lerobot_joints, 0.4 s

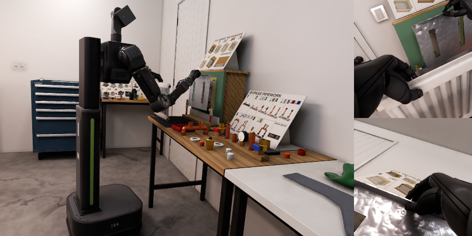R joints 27 16 -28 99 -101 -20 123, 642 -92 1123, 96 27 -4, 5 -4 100, 0, tips 13 34 105, 20 46 106, 6 47 105, -8 34 55, -18 33 49. L joints 46 78 -48 130 66 -41 49, 475 198 1039, 13 -45 -89, -95 20 -24, 17, tips 13 -24 104, 18 -55 105, 3 -54 105, -10 -53 102, -23 -53 91. Torso joints 736. Base. Camera -430 -1477 1078, 54 83 -16, 84 -54 7
{"right_j1.pos": 26.6, "right_j2.pos": 16.2, "right_j3.pos": -27.7, "right_j4.pos": 98.5, "right_j5.pos": -100.8, "right_j6.pos": -19.6, "right_j7.pos": 123.5, "right_grip.pos": 0, "right_thumb_x.pos": 12.7, "right_thumb_y.pos": 33.6, "right_thumb_z.pos": 104.9, "right_index_x.pos": 20.4, "right_index_y.pos": 45.9, "right_index_z.pos": 105.8, "right_middle_x.pos": 5.6, "right_middle_y.pos": 46.8, "right_middle_z.pos": 105.2, "right_ring_x.pos": -8.3, "right_ring_y.pos": 33.9, "right_ring_z.pos": 54.7, "right_little_x.pos": -18.1, "right_little_y.pos": 32.7, "right_little_z.pos": 49.1, "left_j1.pos": 46.3, "left_j2.pos": 77.5, "left_j3.pos": -48.2, "left_j4.pos": 129.7, "left_j5.pos": 65.6, "left_j6.pos": -40.7, "left_j7.pos": 49.1, "left_grip.pos": 22, "left_thumb_x.pos": 12.7, "left_thumb_y.pos": -24.3, "left_thumb_z.pos": 104.4, "left_index_x.pos": 17.8, "left_index_y.pos": -54.7, "left_index_z.pos": 105.0, "left_middle_x.pos": 3.4, "left_middle_y.pos": -53.9, "left_middle_z.pos": 104.7, "left_ring_x.pos": -10.4, "left_ring_y.pos": -53.1, "left_ring_z.pos": 102.1, "left_little_x.pos": -23.2, "left_little_y.pos": -53.5, "left_little_z.pos": 91.3, "t1.pos": 735.6, "forward.pos": 0.0, "left.pos": 0.0, "turn_left.pos": 0.0}

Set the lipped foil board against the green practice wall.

{"right_j1.pos": 29.7, "right_j2.pos": 17.1, "right_j3.pos": -29.5, "right_j4.pos": 94.2, "right_j5.pos": -102.9, "right_j6.pos": -21.7, "right_j7.pos": 128.0, "right_grip.pos": 0, "right_thumb_x.pos": 13.0, "right_thumb_y.pos": 38.0, "right_thumb_z.pos": 103.7, "right_index_x.pos": 20.0, "right_index_y.pos": 44.2, "right_index_z.pos": 105.3, "right_middle_x.pos": 5.5, "right_middle_y.pos": 45.5, "right_middle_z.pos": 104.7, "right_ring_x.pos": -8.4, "right_ring_y.pos": 33.9, "right_ring_z.pos": 54.5, "right_little_x.pos": -17.9, "right_little_y.pos": 32.7, "right_little_z.pos": 49.0, "left_j1.pos": 46.4, "left_j2.pos": 77.7, "left_j3.pos": -48.0, "left_j4.pos": 130.0, "left_j5.pos": 65.5, "left_j6.pos": -40.8, "left_j7.pos": 49.4, "left_grip.pos": 3, "left_thumb_x.pos": 13.8, "left_thumb_y.pos": -47.3, "left_thumb_z.pos": 95.4, "left_index_x.pos": 16.9, "left_index_y.pos": -45.1, "left_index_z.pos": 101.9, "left_middle_x.pos": 4.1, "left_middle_y.pos": -48.0, "left_middle_z.pos": 102.0, "left_ring_x.pos": -10.7, "left_ring_y.pos": -49.8, "left_ring_z.pos": 101.0, "left_little_x.pos": -22.6, "left_little_y.pos": -51.2, "left_little_z.pos": 90.8, "t1.pos": 735.9, "forward.pos": 0.0, "left.pos": 0.1, "turn_left.pos": 0.0}
